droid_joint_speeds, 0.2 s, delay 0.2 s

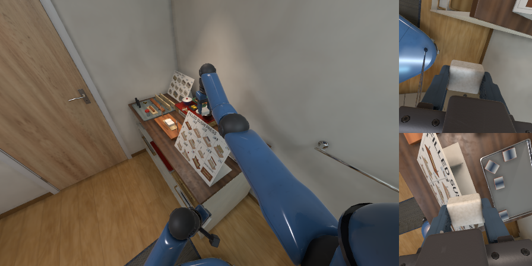R joints -6 83 30 0 -103 -12, 782 -149 1163, 17 2 -99, 30 -95 4, 49. L joints -52 -5 141 0 -111 85, 294 -60 935, 26 -33 -91, 48 -77 42, 49. Torso joints 634. Base. Head -9 41. Camera 110 -16 1570, 75 -12 -65, -15 -99 0

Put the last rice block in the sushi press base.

[0.00, 0.01, -0.02, 0.00, 0.01, 0.00, 0.48, 0.00, 0.00, -0.01, 0.00, 0.00, 0.00, 0.48, 0.000, -0.036, 0.155, -0.09, 0.00, 0.00]
